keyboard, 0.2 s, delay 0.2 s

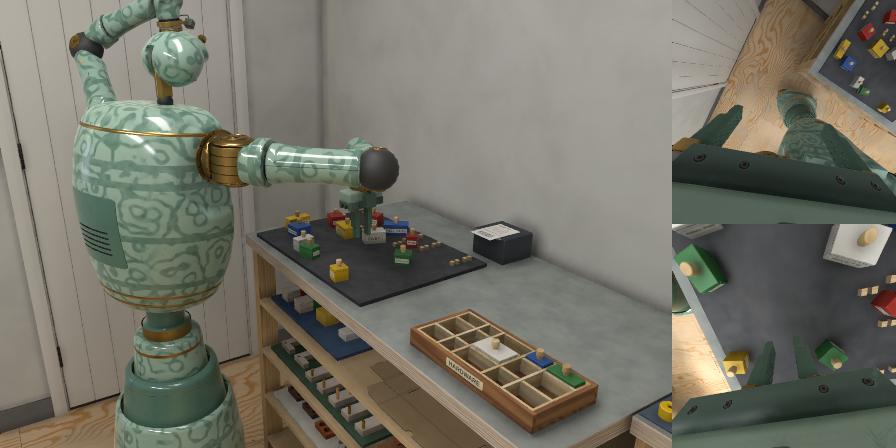R 64 578 1520, 1 100 0, 81 -1 58, 26. L -451 195 1774, 6 100 7, 77 0 -64, 110. Base. Camera 680, 0 34 94, 100 1 0

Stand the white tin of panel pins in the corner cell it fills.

R> a47 w31 q1
